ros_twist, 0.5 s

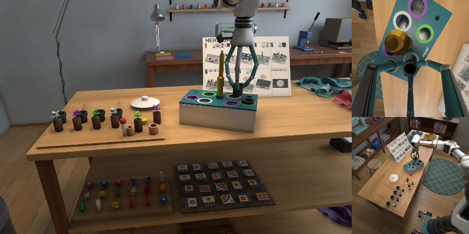R 559 -629 136, 0 0 -100, 88 -47 0, 39, tips 0 -26 199, 23 13 199, -22 13 199. Base. Camera -301 -303 408, 91 -9 -41, -11 -99 -2

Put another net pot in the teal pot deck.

twist: {linear: {x: 0.005, y: 0.027, z: 0.000}, angular: {x: -0.07, y: 0.03, z: 0.00}}
gripper: {position: 0.024}
thumb: {thumb_x: 0.000, thumb_y: 0.000, thumb_z: 0.000}
index: {index_x: -0.001, index_y: 0.003, index_z: 0.000}
middle: {middle_x: 0.000, middle_y: 0.000, middle_z: 0.000}
cmd_vel: {linear: {x: 0.000, y: 0.000}, angular: {z: 0.000}}
